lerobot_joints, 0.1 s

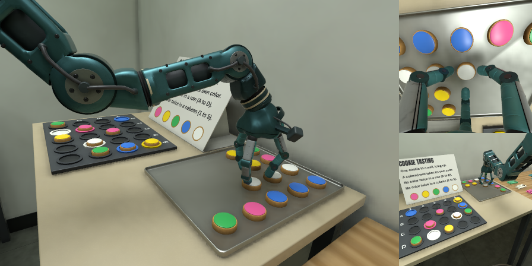R joints 25 35 71 -14 -68 -159, 573 -254 42, 1 0 -100, -70 71 -1, 53, tips 0 -35 152, 30 18 153, -30 17 153. Torso joints 710. Base. Camera 140 -502 296, 67 66 -33, 72 -70 5
{"j1.pos": 24.7, "j2.pos": 35.1, "j3.pos": 70.6, "j4.pos": -14.2, "j5.pos": -67.7, "j6.pos": -158.6, "grip.pos": 36, "thumb_x.pos": 0.0, "thumb_y.pos": -34.5, "thumb_z.pos": 151.9, "index_x.pos": 30.3, "index_y.pos": 17.5, "index_z.pos": 152.9, "middle_x.pos": -30.2, "middle_y.pos": 17.4, "middle_z.pos": 152.6, "t1.pos": 710.5, "forward.pos": 0.0, "left.pos": 0.0, "turn_left.pos": 0.0}

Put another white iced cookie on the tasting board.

{"j1.pos": 24.9, "j2.pos": 35.0, "j3.pos": 67.5, "j4.pos": -14.2, "j5.pos": -65.2, "j6.pos": -158.0, "grip.pos": 36, "thumb_x.pos": 0.0, "thumb_y.pos": -34.6, "thumb_z.pos": 151.9, "index_x.pos": 30.1, "index_y.pos": 17.8, "index_z.pos": 152.9, "middle_x.pos": -30.2, "middle_y.pos": 17.3, "middle_z.pos": 152.7, "t1.pos": 710.5, "forward.pos": 0.0, "left.pos": 0.0, "turn_left.pos": 0.0}
